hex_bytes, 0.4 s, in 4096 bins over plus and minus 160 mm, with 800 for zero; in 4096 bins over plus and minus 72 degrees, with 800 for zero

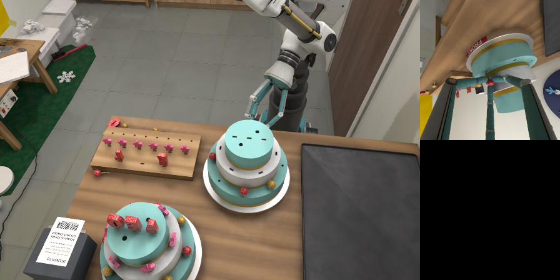R 90 709 586, -50 58 -64, 24 -62 -75, 13, tips 0 -12 198, 11 6 198, -12 8 198. Base. Camera 1638, -3 79 61, 100 4 0

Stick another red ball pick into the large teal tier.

7E48227DB7F97FA800FF68007EF80A800800800800800800800800800
